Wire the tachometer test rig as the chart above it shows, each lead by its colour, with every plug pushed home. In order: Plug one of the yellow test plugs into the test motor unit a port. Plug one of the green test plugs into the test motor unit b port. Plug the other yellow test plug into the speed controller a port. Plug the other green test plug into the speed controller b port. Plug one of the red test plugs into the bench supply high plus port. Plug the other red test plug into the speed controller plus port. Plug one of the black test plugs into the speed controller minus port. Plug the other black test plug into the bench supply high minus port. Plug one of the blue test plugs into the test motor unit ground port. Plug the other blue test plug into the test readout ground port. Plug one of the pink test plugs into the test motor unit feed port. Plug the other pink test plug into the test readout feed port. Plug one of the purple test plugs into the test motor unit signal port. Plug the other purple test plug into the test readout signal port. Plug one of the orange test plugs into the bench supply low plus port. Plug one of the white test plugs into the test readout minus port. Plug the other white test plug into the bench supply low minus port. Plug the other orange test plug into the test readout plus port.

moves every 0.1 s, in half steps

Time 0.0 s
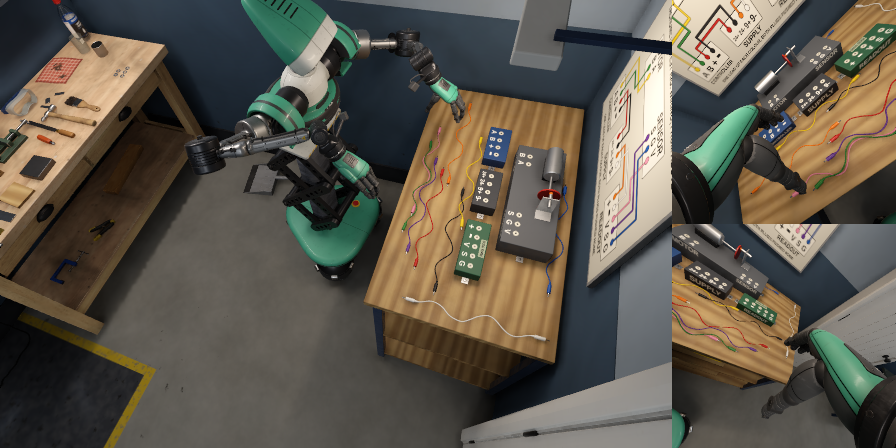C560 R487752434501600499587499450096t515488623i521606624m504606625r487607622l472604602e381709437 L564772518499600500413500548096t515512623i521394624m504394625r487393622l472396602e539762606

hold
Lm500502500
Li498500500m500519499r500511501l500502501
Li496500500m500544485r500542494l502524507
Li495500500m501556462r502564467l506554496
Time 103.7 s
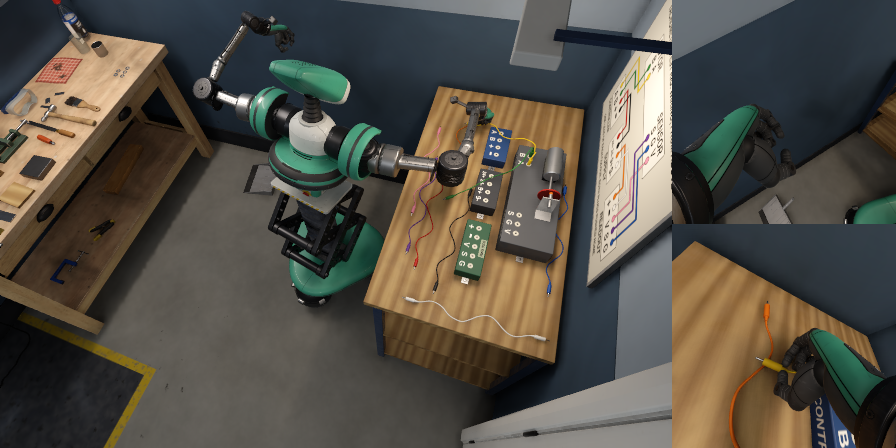C560 R610833556496600500562502578000t517534606i519555608m506544574r490540566l479539559e563774458 L415778639528594481451497413009t517470606i518436608m506457574r490460566l478461560e336772575

Rt501506497i501494497l501500497
Rt500504499i500496499m500500497l501501497
Rm500500497r500500497l501501497
Rm500500497l500500498
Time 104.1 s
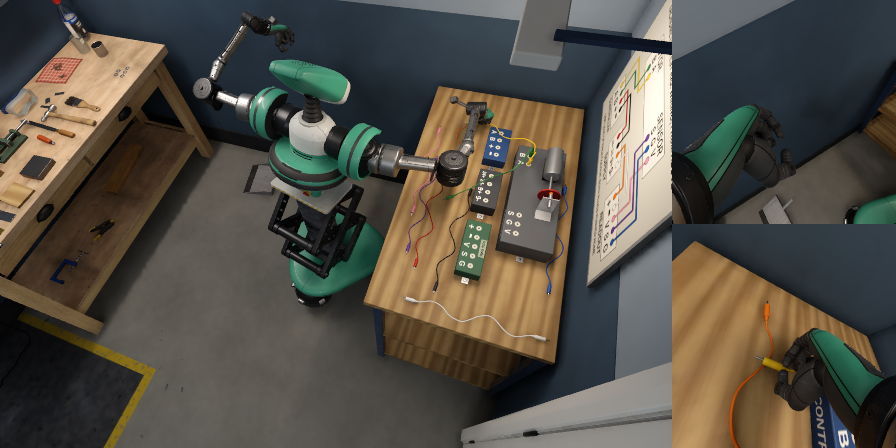C560 R610833555496600500562502578000t517535606i519554608m506544570r490540562l479540556e563774458 L415778639528594481451497413009t517470606i518436608m506457574r490460566l478461560e336772575

Rm500500497r500500497l500500498
hold
Rm500500497r499501498l500501498
R498496499t501504498i501497498
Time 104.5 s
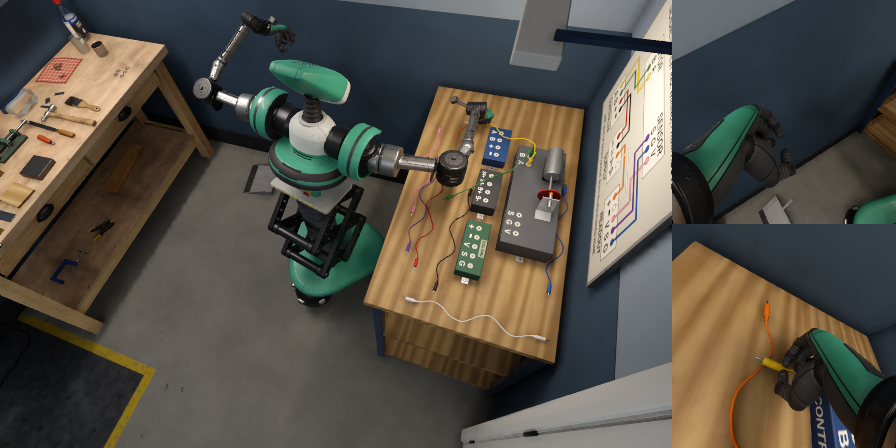C560 R610833555496600500562502578000t517535607i519554608m506544567r490540560l479540554e563774458 L415778639528594481451497413009t517470606i518436608m506457574r490460566l478461560e336772575

R498484499i501496497m500500497r500501498
R500468500t501506497i501495497m500501498r500501498l500501498
R501454498497500498500m500501498
R502452494493500492500i501495498
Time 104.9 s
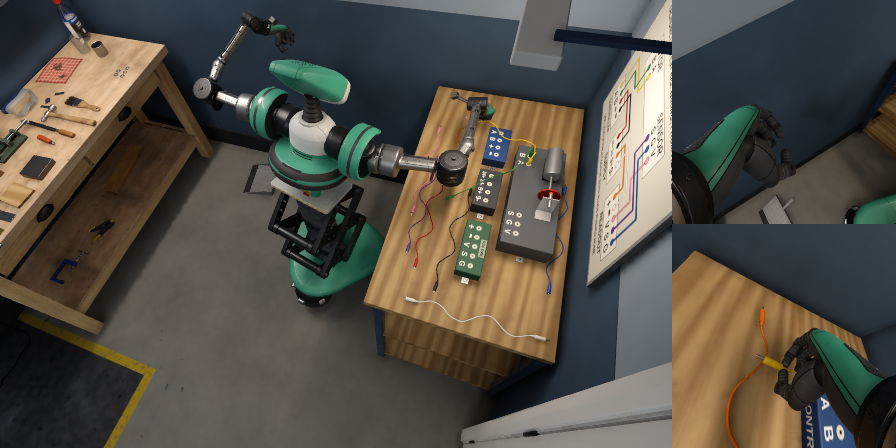C560 R610826555498600499563502578000t518536606i519553607m506545564r490541557l478541552e563773458 L415778639528594481451497413009t517470606i518436608m506457574r490460566l478461560e336772575

R504458491489500485500r500501499
R508468486482500477500
R512476484478500472500
R512480484477500471500
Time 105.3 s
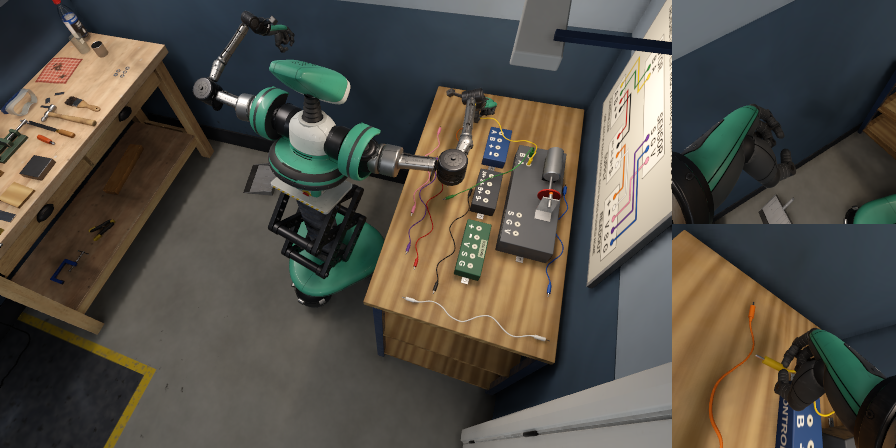C560 R612819552515598486563501578000t517536606i519553608m506545563r490542556l478541551e563772458 L415778639528594481451497413009t517470606i518436608m506457574r490460566l478461560e336772575

R512482484475500470500e502490507
R510482483476500468500e502490507
R511482481476500468500
R511484481475502470500
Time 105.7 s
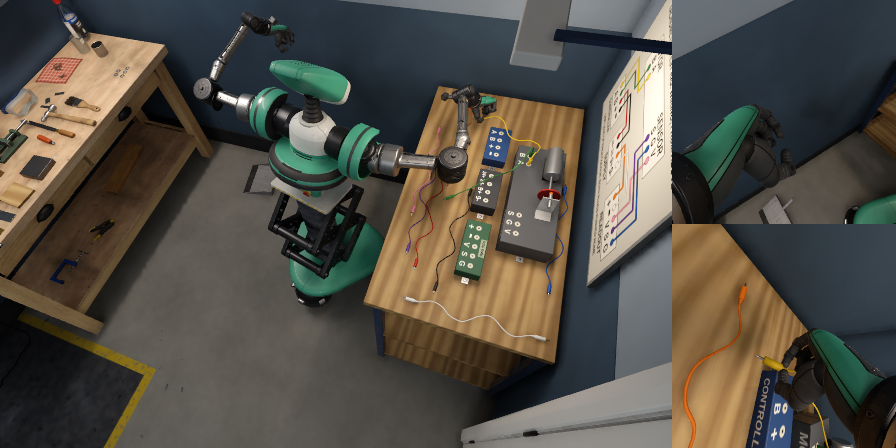C560 R616815547536588470563500577000t517536606i519553608m506545563r490542556l478541551e563771459 L415778639528594481451497413009t517470606i518436608m506457574r490460566l478461560e336772575

R513482482475502470500
R513484482476500468500t501506497i501495497m500500499r499501499
R511484481478500469500t501505498
R511482481477502471500i500495498
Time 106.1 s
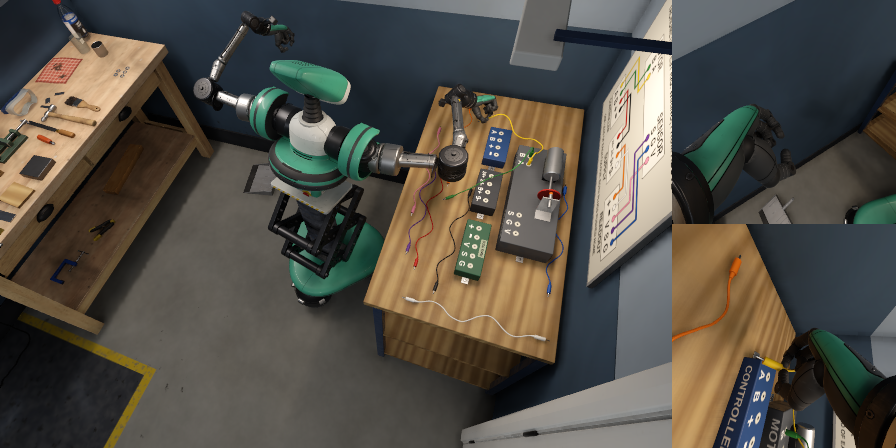C560 R619811543554572457564498577000t517536606i520553607m506545563r490543556l478541551e564771461 L415778639528594481451497413009t517470606i518436608m506457574r490460566l478461560e336772575

R511482481475502470500
R513484482475502470500
R513484482475502470500
R514484481475502470500
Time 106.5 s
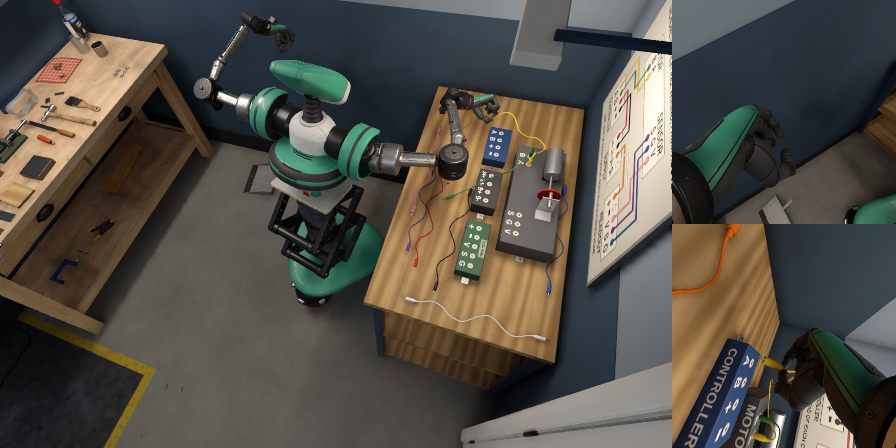C560 R622807539566553446565498576000t517536606i519552608m506545562r489543556l478541551e564771463 L415778639528594481451497413009t517470606i518436608m506457574r490460566l478461560e336772575

R519490481480502473500
R527496480485502479500e500498500
R537504480489500487500
R544508480
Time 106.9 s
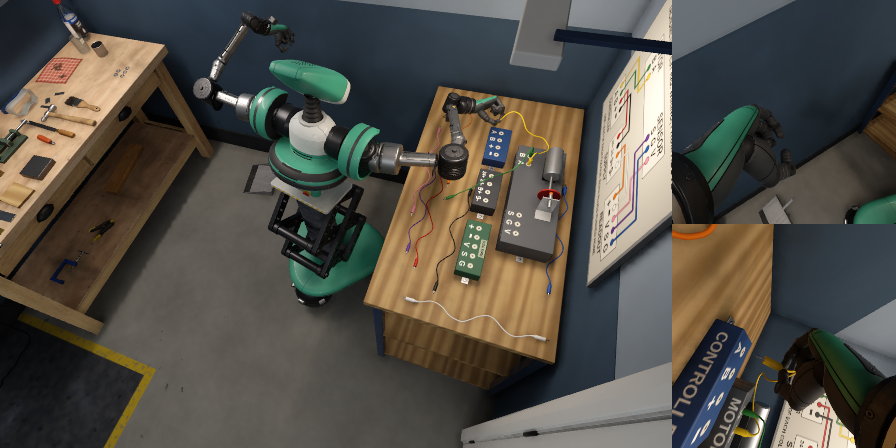C560 R629805535572534440565497576000t517536607i519552608m506545562r489543556l478541551e564771463 L415778639528594481451497413009t517470606i518436608m506457574r490460566l478461560e336772575

R540512482498500499500
R532508486
R518504493
hold
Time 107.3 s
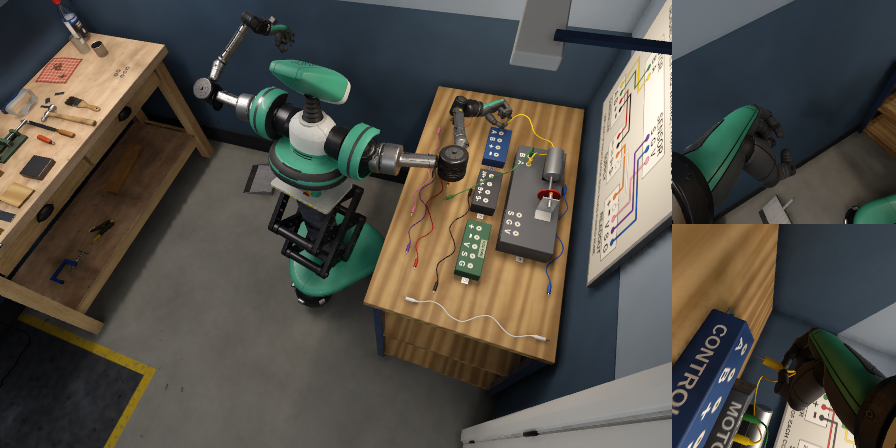C560 R634807532572534440565497576000t517536607i519552608m506545562r489543556l478541551e564772462 L415778639528594481451497413009t517470606i518436608m506457574r490460566l478461560e336772575

R500500500
hold
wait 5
R502502501496500495500
R502506501493500490500
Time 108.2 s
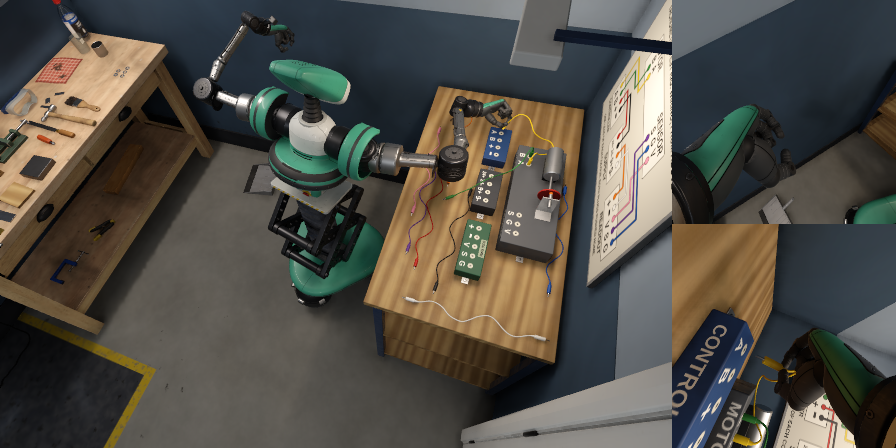C560 R634807532572534440565497576000t517536607i519552608m506545562r489543556l478541551e564772462 L415778639528594481451497413009t517470606i518436608m506457574r490460566l478461560e336772575

R503512502491500486500
R503516502492500487500
R502514501494500491500
R499508502496500495500
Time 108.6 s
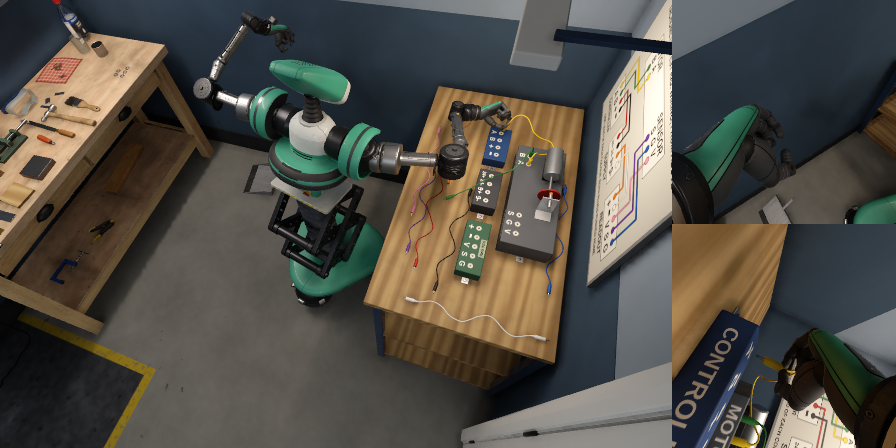C560 R635809533575523438564495576000t517536607i519552608m506545562r489543556l478541551e565773465 L415778639528594481451497413009t517470606i518436608m506457574r490460566l478461560e336772575

R497508500
R498508499
R500508500
R499510502
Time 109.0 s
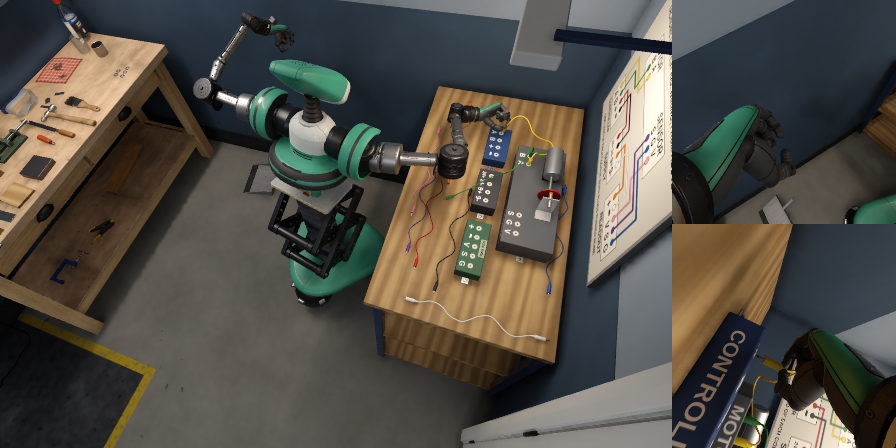C560 R635811533575522438564495576000t517536607i519552608m506545562r489543556l478541551e565774466 L415778639528594481451497413009t517470606i518436608m506457574r490460566l478461560e336772575

hold
hold
hold
hold
hold
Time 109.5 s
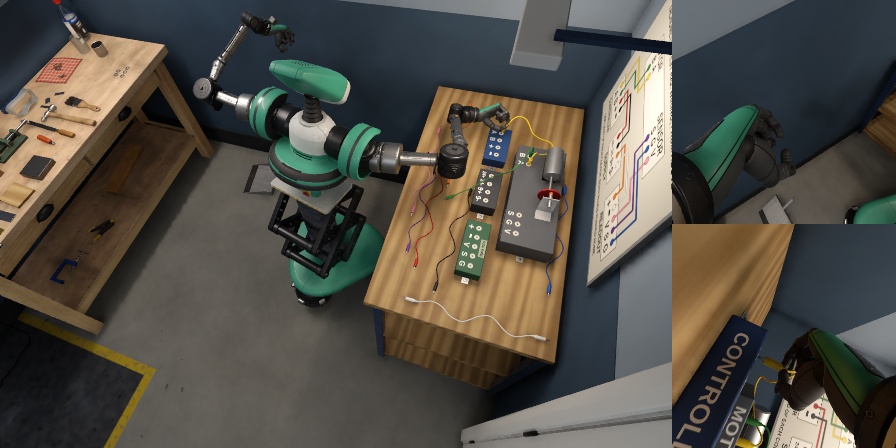C560 R635812533575522438564495576000t517536606i519552608m506545562r489543556l478541551e565774466 L415778639528594481451497413009t517470606i518436608m506457574r490460566l478461560e336772575

R496502502
R492502504t501507497i501495497
R490502507t501508496i501494496
R490506507t502509496i502492496
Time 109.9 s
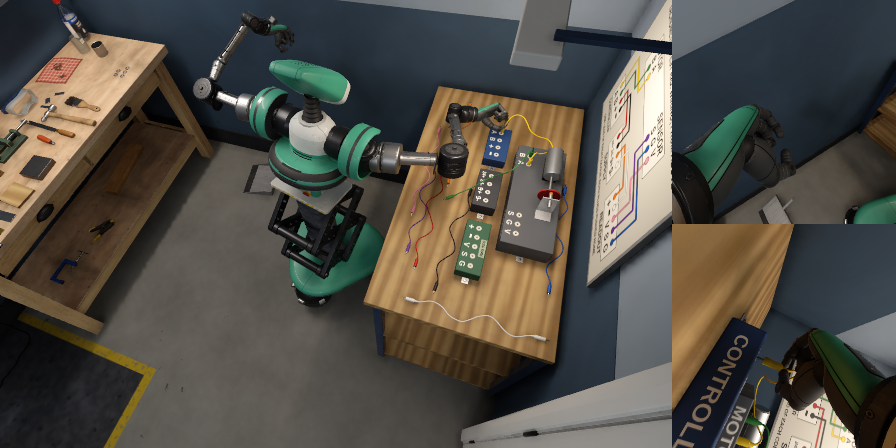C560 R633812534575522438564495576000t517536606i519553608m506545562r489543556l478541551e565774466 L415778639528594481451497413009t517470606i518436608m506457574r490460566l478461560e336772575

R494510505500500503500t502510495i502491495
R496516502502500507500t502511494i502490493
R498520499506500509500t501511494i500488491
R498524499506500512500t501511494
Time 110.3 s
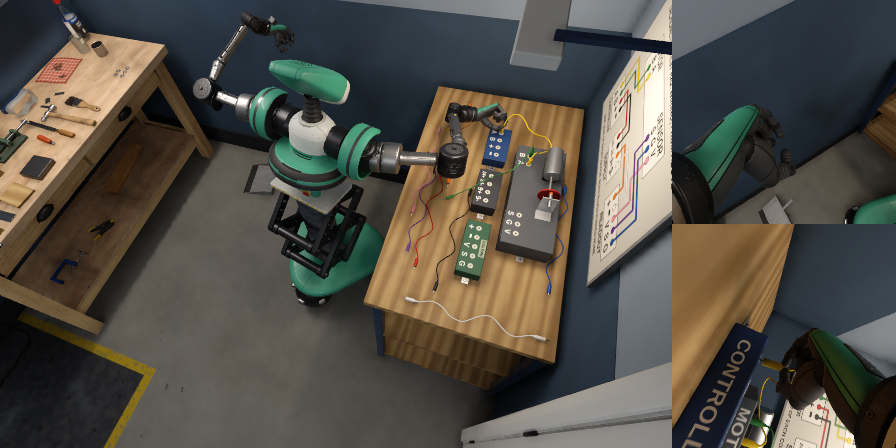C560 R632814535574527439564495576000t515538606i519554609m506545562r489543556l478541551e565774467 L414778639528594481451497413009t517470606i518436608m506457574r490460566l478461560e336772575

R500526500506500512500i503488492
R501530498506500512500
R501536496503498512500
R501540496503498512500
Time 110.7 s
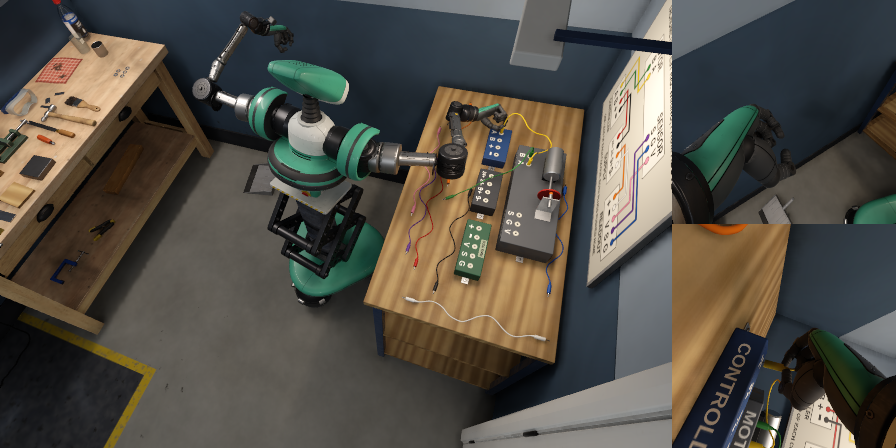C560 R632815535573534441564495577000t513539605i519555609m506545562r489543556l478541551e565774466 L414778639529594481451497413009t517470606i518436608m506457574r490460566l478461560e336772575

R501542496
R502538497497500508500
R502520497e500494500
R501494498
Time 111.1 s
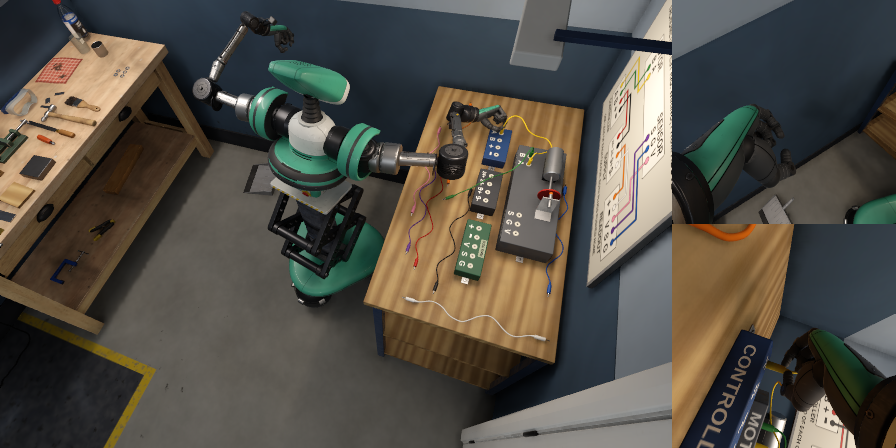C560 R632816535572537441564497577000t510537605i519555609m506545562r489543556l478541551e565774465 L415778639528594481451497413009t517470606i518436608m506457574r490460566l478461560e336772575

R502492497
R500494497
R498498499
hold
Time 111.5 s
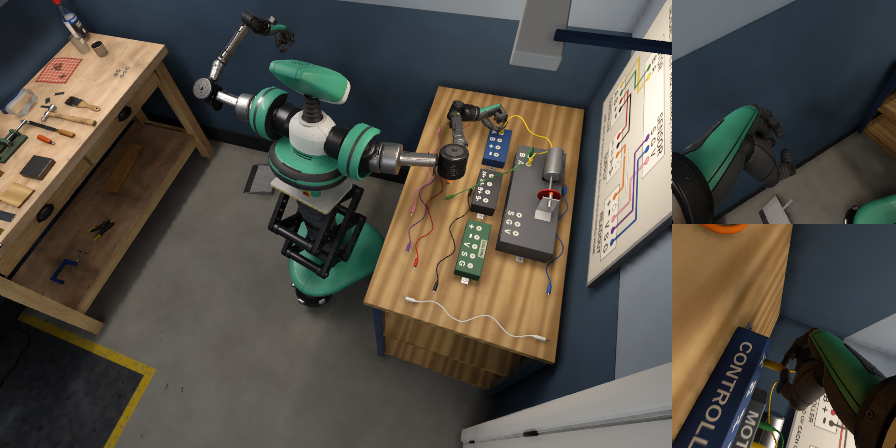C560 R633815535572537441564497577000t515537606i519554609m506545562r489543556l478541551e565773465 L415778639528594481451497413009t517470606i518436608m506457574r490460566l478461560e336772575

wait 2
Rt504508496i502492494m500500502r500499502l500500501
Rt503501499i500501497m500499507r500499504l501498505
Rt503496501i500506499m500499510r501497507
Rt503495501i499507499m500499509r500498508l501498506
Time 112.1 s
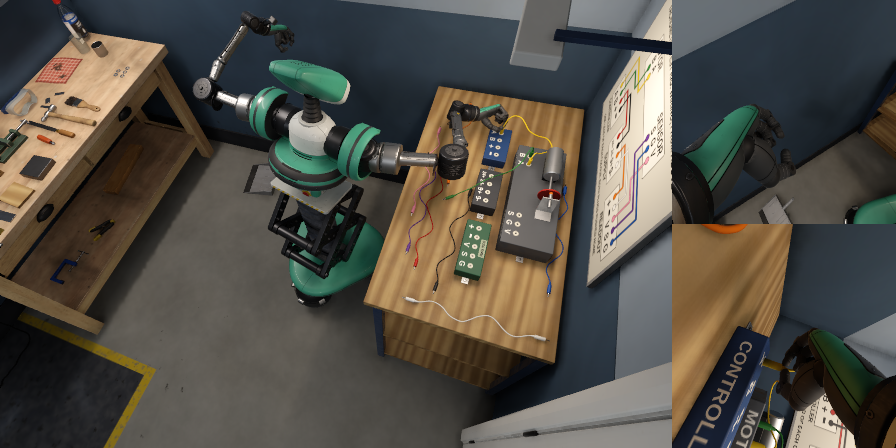C560 R632815535572537441564497577000t516536606i519557607m506543570r490541561l479539556e565773465 L415778639528594481451497413009t517470606i518436608m506457574r490460566l478461560e336772575

Rt503495501i499506500r500499505l500499504
Rr500500502l500500503
Rt500499500i500501500r500500501
R497498500t499500500i500499500r500500501
R490494507i500499500
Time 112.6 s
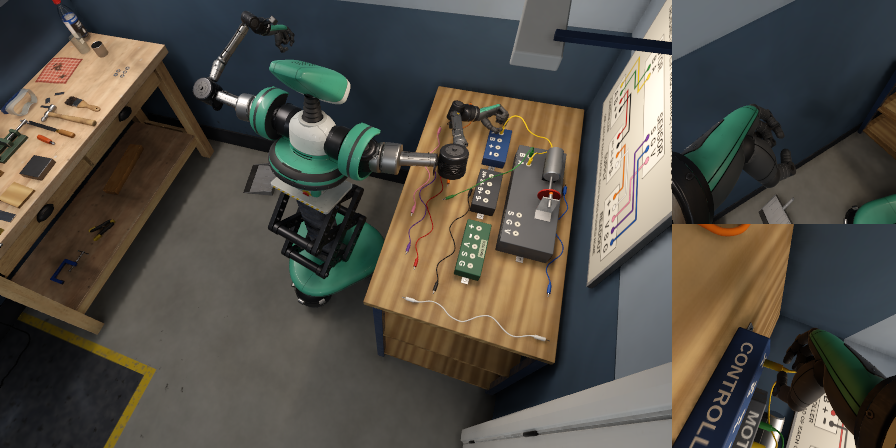C560 R632815535572537441564498577005t518532606i518562608m506543574r490540565l478539559e565773465 L415778639528594481451497413009t517470606i518436608m506457574r490460566l478461560e336772575

R480488517
R467476528
R457466535502500501500t500497500i499503500
R452458532505500506500
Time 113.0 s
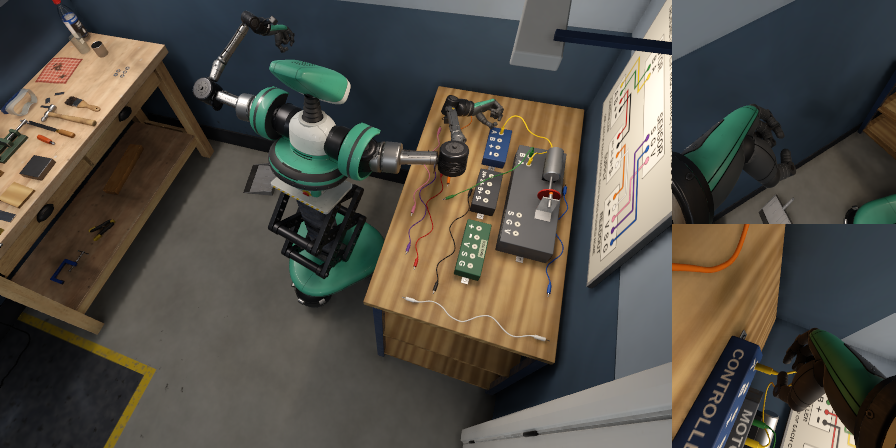C560 R626811540572537441564497577006t517532606i518562608m506543574r490540566l478539559e565772468 L415778639528594481451497413009t517470606i518436608m506457574r490460566l478461560e336772575

R454452523509500511500t500498500
R459450509514500518500i500501500
R464450496518500523500
R468452486522500528500
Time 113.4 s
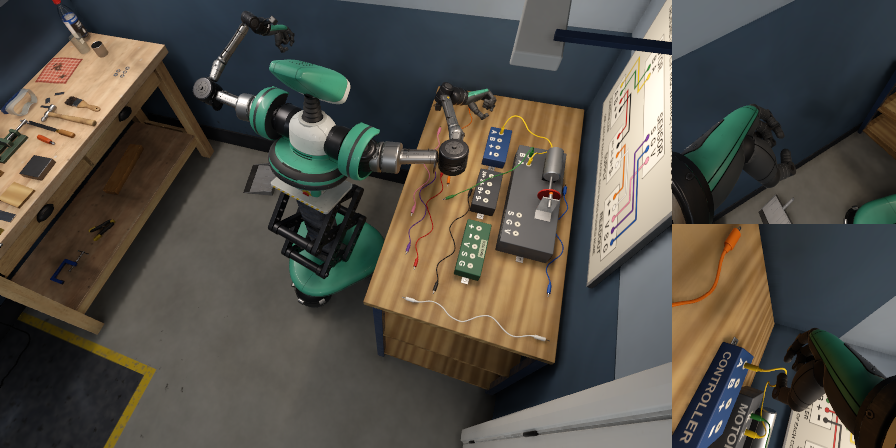C560 R617801543567551446564498577009t517530606i518564608m506543574r490540566l478539559e565770465 L415778639528594481451497413009t517470606i518436608m506457574r490460566l478461560e336772575

R469454485522498528500
R469454485522498528500
R469456488522500528500
R475464490518500523500
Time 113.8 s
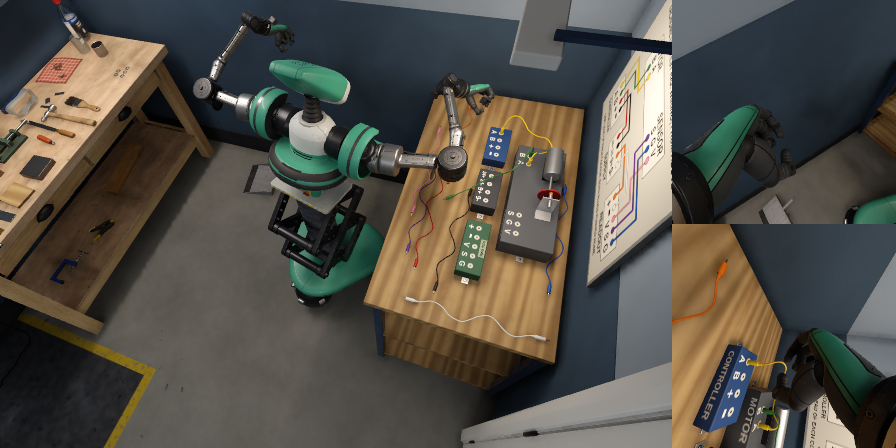C560 R610793540555571456564499577009t517530606i518564608m506543574r490540566l478539559e563769458 L415778639528594481451497413009t517470606i518436608m506457574r490460566l478461560e336772575

R483472490513500517500
R491486496506500509500
R497494498
R500500500
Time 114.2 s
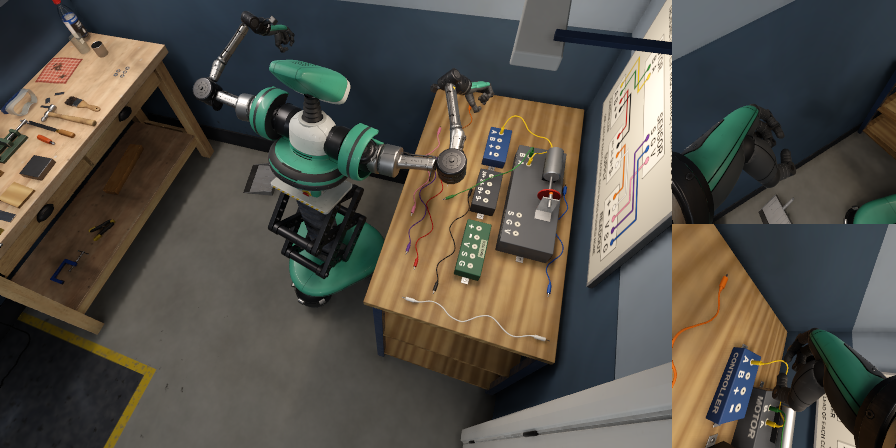C560 R607789539549578460564499577009t517530606i518564608m506543574r490540566l478539559e562768456 L415778639528594481451497413009t517470606i518436608m506457574r490460566l478461560e336772575

hold
hold
B500500498
B500500493
B500500485
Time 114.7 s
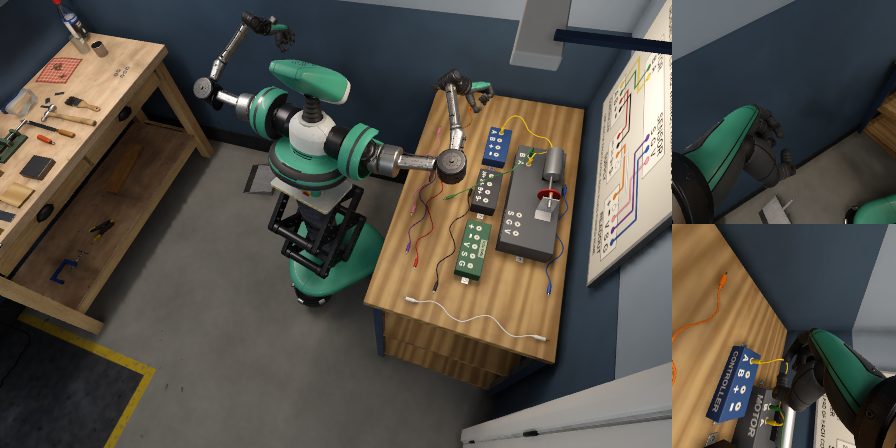C560 R607789538549578460564499577009t517530606i518564608m506543574r490540566l478539559e562768455 L415778639528594481451497413009t517470606i518436608m506457574r490460566l478461560e336772576

B500500477
B500500469
B500499462
B500499455
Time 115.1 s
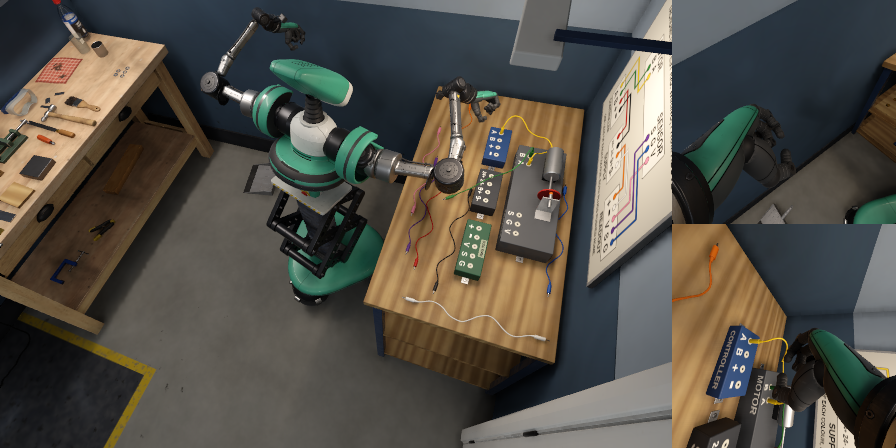C560 R610790523545578456571499571009t517530606i518564608m506543574r490540566l478539559e558768445 L428778641526594478443497418009t517470606i518436608m506457574r490460566l478461560e344772584

B501500448
B501500441
B500500435
B500499431
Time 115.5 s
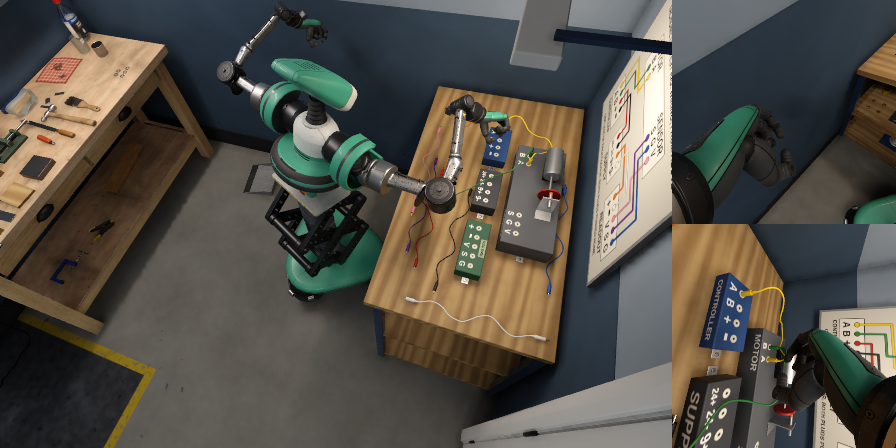C560 R613790494537578449582499558009t517530606i518564608m506543574r490540566l478539559e548768425 L453778641522594474430497428009t517470606i518436608m506457574r490460566l478461560e360772599

B500499426
B500499422
B500500419
B501500417
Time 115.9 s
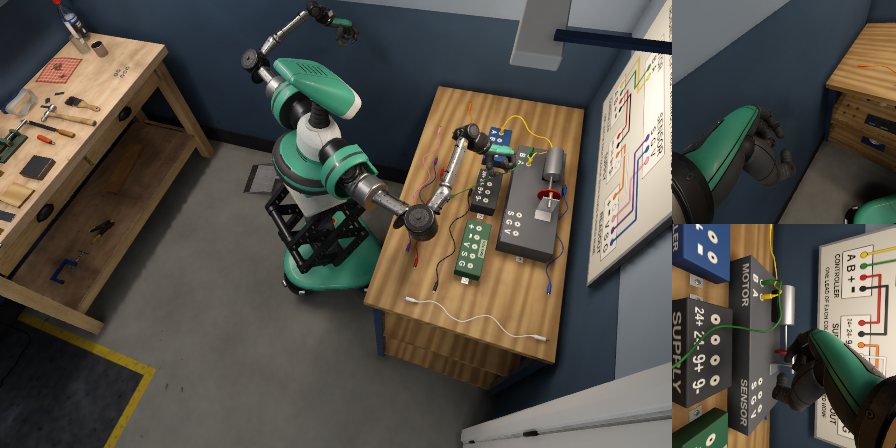C560 R608790454524578442592499538009t517530606i518564608m506543574r490540566l478539559e529768402 L485778633516594470416497446009t517470606i518436608m506457574r490460566l478461560e385772613

B501499415
B501499414
B500499414
B500499414
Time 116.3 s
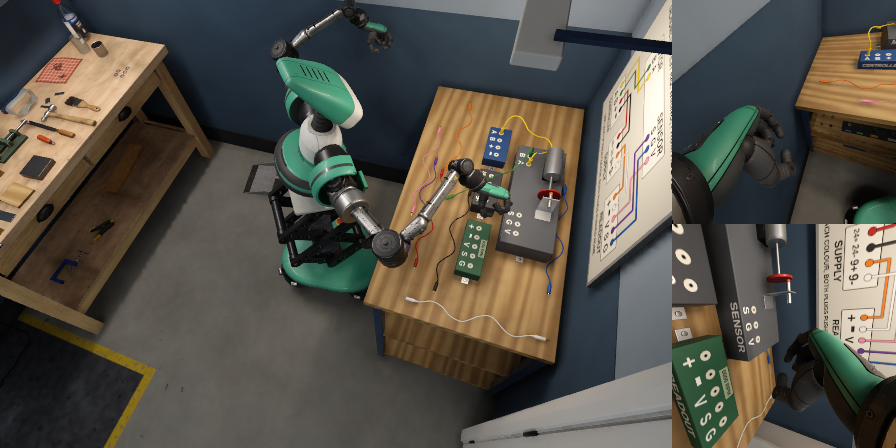C560 R593790413509578438599499514009t517530606i518564608m506543574r490540566l478539559e503768383 L518778617508594467405497468009t517470606i518436608m506457574r490460566l478461560e416772623

B500499416
B500500418
B500500421
B501500425
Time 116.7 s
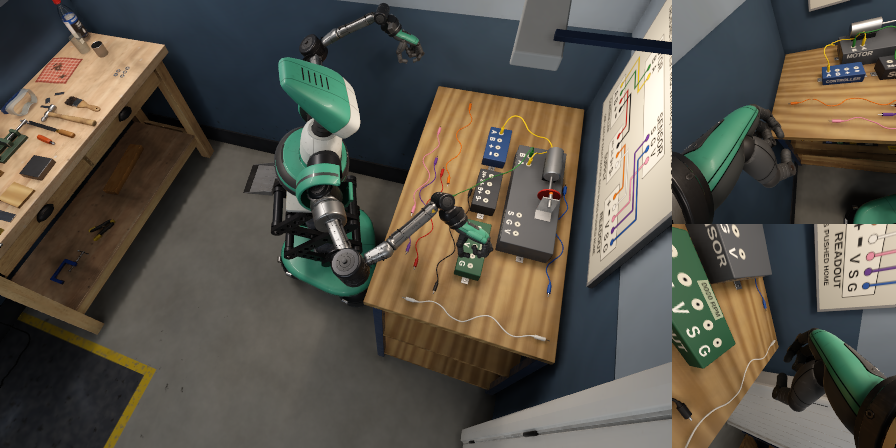C560 R568790379494578437599499490009t517530606i518564608m506543574r490540566l478539559e474768370 L545778594500594466400497492009t517470606i518436608m506457574r490460566l478461560e447772624

B501499429
B500499434
B500499440
B500500446
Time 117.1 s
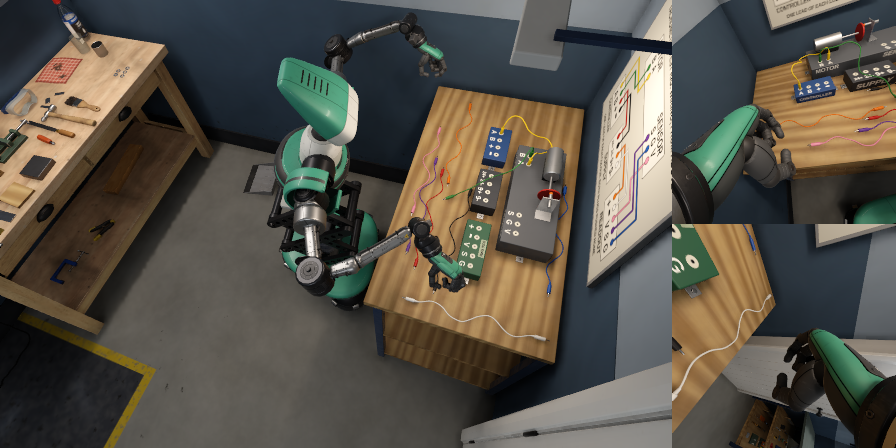C560 R543790355482578440596499471009t517530606i518564608m506543574r490540566l478539559e449768365 L562778571493594467401497512009t517470606i518436608m506457574r490460566l478461560e472772620

B500500452
B500500459
B501500467
B501500475
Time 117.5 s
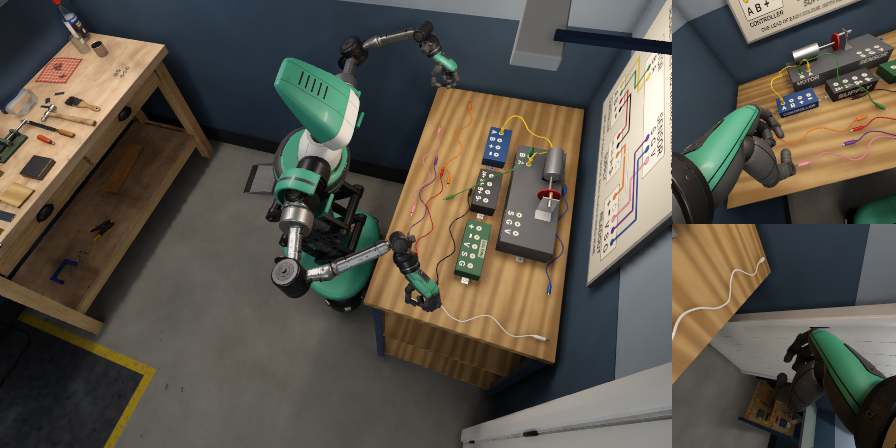C560 R525790343475578443591499459009t517530606i518564608m506543574r490540566l478539559e433768365 L570778556489594468403497524009t517470606i518436608m506457574r490460566l478461560e487772615

B500500483
B500500491
hold
hold
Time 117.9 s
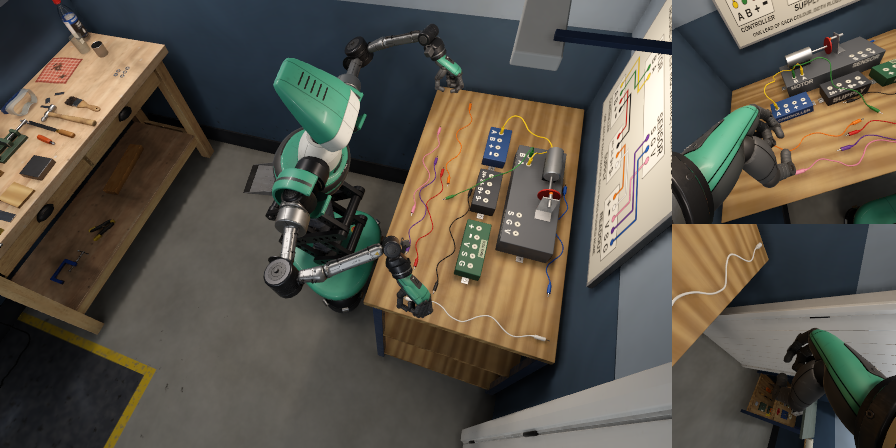C560 R520790341473578443590499456009t517530606i518564608m506543574r490540566l478539559e429768365 L572778551488594468404497527009t517470606i518436608m506457574r490460566l478461560e491772613

hold
hold
hold
R495496506507500498500 L501512478503508500500
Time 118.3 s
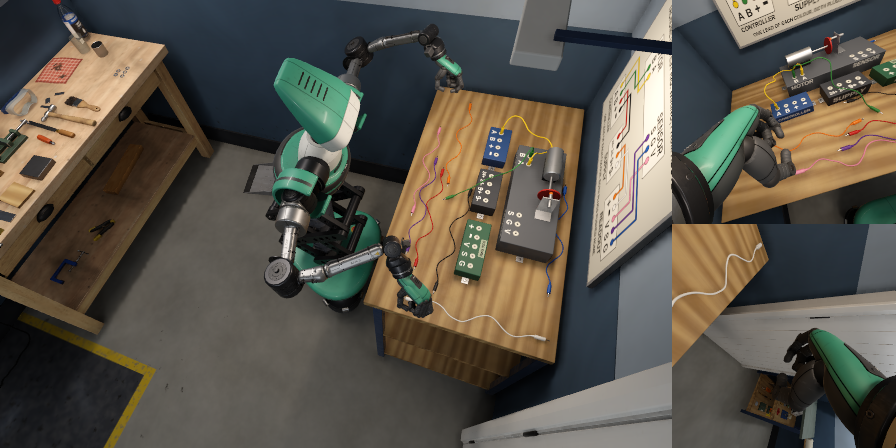C560 R520790341473578444590499456009t517530606i518564608m506543574r490540566l478539559e429768365 L572778551488594468404497527009t517470606i518436608m506457574r490460566l478461560e491772613

R491492513515500493500 L506524455504518498500
R484488518523500489500 L509538430507526498500
R479486522527500487500 L511548414508532496500
R477484525531500485500 L511554404508536496500
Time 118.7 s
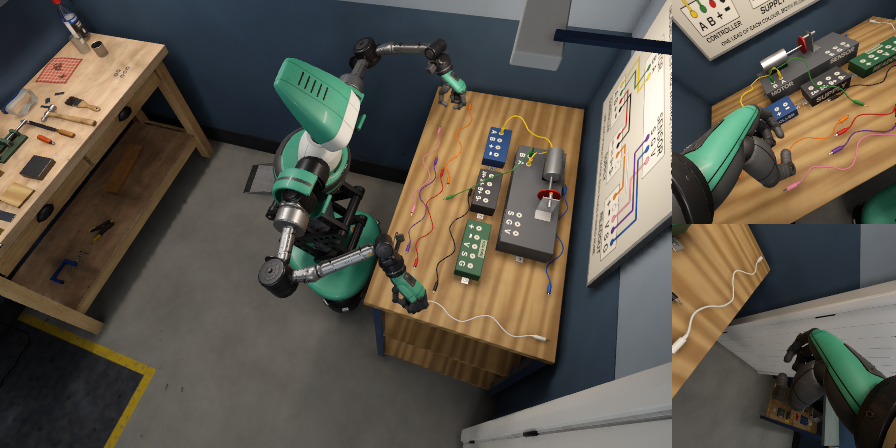C560 R516788346479588458590500456009t517530606i518564608m506543574r490540566l478539559e424769366 L575787536484596476411497546009t517470606i518436608m506457574r490460566l478461560e499771611

R476482527532500486500 L511554404508538496500
R477482528533500485500 L511554404508538493500
R478484526533500485500 L512554402506536492500
R477484525532500486500 L512554402506536492500
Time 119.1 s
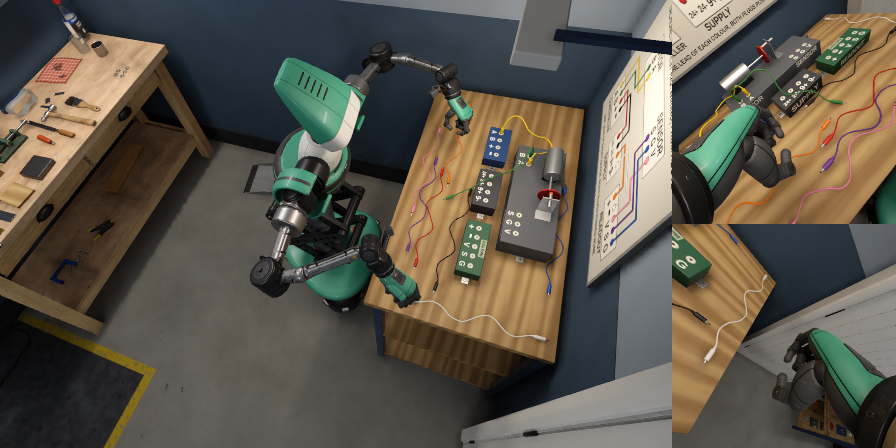C560 R512785352490597480590500456009t517530606i518564608m506543574r490540566l478539559e418770367 L577798516483598486427497568009t517470606i518436608m506457574r490460566l478461560e514773603

R476482527532500486500 L512554402506536492500
R476484527533500485500 L512554402506538492500e568510441
R477484525533500485500 L511554404506538492500
R477484525532500486500 L512552405504536491500
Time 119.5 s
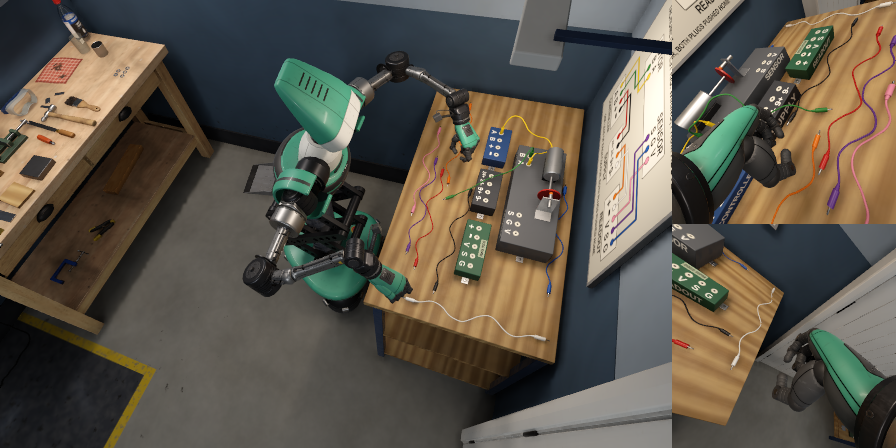C560 R508782359500600503590501456009t517530606i518564608m506543574r490540566l478539559e411773369 L580810495485599495449496586009t517470606i518436608m506457574r490460566l478461560e529776590

R476482527532500486500 L512554405503536490500
R477484528532500486500 L512554412503534490500
R480486525532500486500 L508552424501528491500
R481488519525500489500 L506544448500520493500
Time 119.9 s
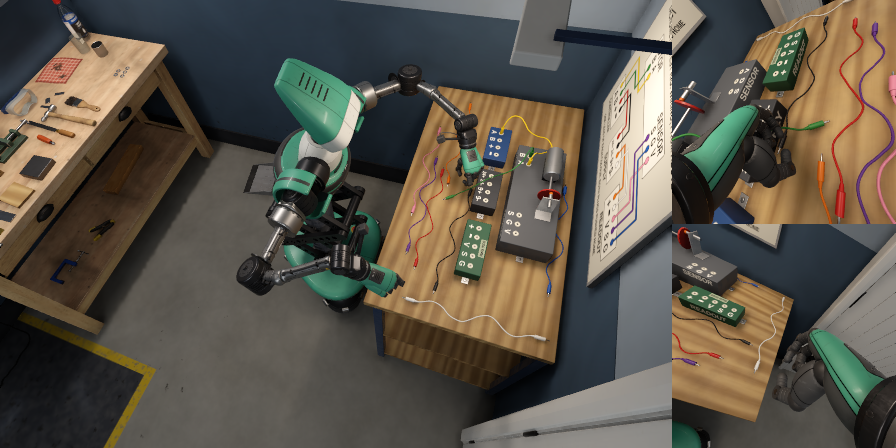C560 R503778365510596526590502457009t517530606i518564608m506543574r490540566l478539559e405776371 L582821478491600500469497595009t517470606i518436608m506457574r490460566l478461560e539780575

R485490514519500491500 L504536471501512496500
R492494511511500495500 L503520490
hold
hold
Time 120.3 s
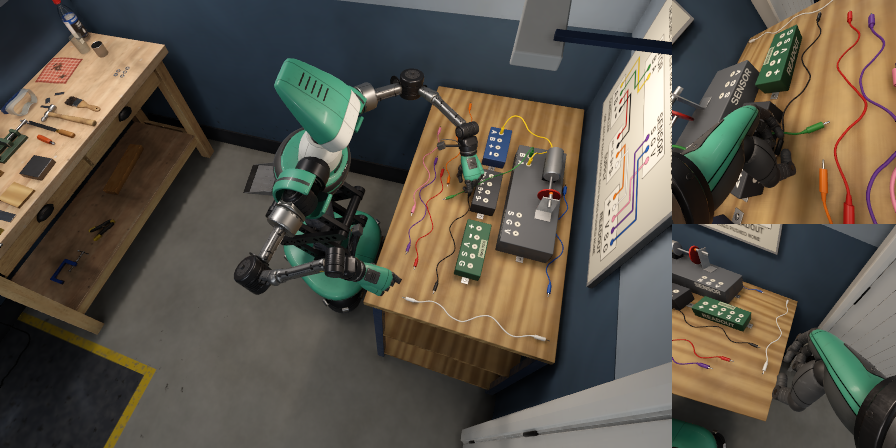C560 R502777367513594532590502457009t517530606i518564608m506543574r490540566l478539559e402777373 L583825476492600501473497596009t517470606i518436608m506457574r490460566l478461560e541782571

hold
hold
hold
L490504493502502494500
L482510484504506488500
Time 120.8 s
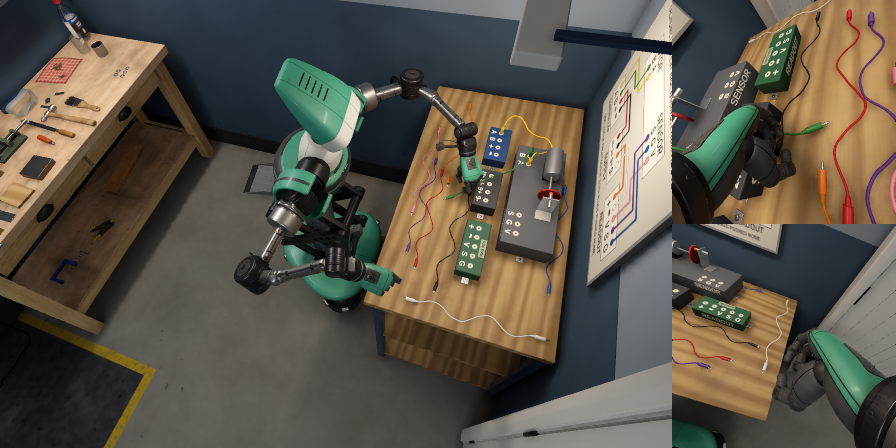C560 R502777367513594532590502457009t517530606i518564608m506543574r490540566l478539559e403777373 L582826475495600502473497596009t517470606i518436608m506457574r490460566l478461560e541782572

L474516474503508482500
L473520473503508480500
L477524478503508482500
L485524484504506488500e502498494
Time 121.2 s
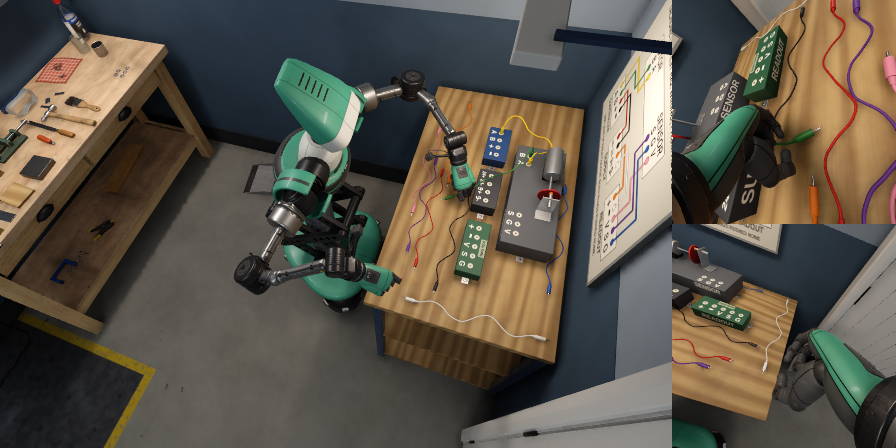C560 R502778367513594532590502457009t517530606i518564608m506543574r490540566l478539559e403777373 L578830470508600504478498598009t517470606i518436608m506457574r490460566l478461560e541783570

L493524492502502494500
L500522497
L502520501
L502514501
